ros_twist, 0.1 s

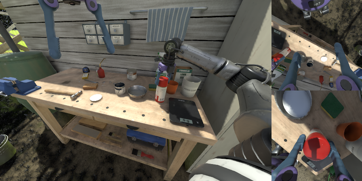R 486 -444 152, 15 -2 -99, -16 -99 0, 65. L 372 -53 381, 0 0 -100, 0 100 0, 100. Camera 117 -43 416, 73 -41 -54, -49 -87 0

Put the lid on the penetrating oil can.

right_twist: {linear: {x: 0.002, y: 0.000, z: 0.050}, angular: {x: 0.00, y: 0.00, z: 0.00}}
right_gripper: {position: 0.053}
left_twist: {linear: {x: 0.000, y: 0.000, z: 0.000}, angular: {x: 0.00, y: 0.00, z: 0.00}}
left_gripper: {position: 0.100}
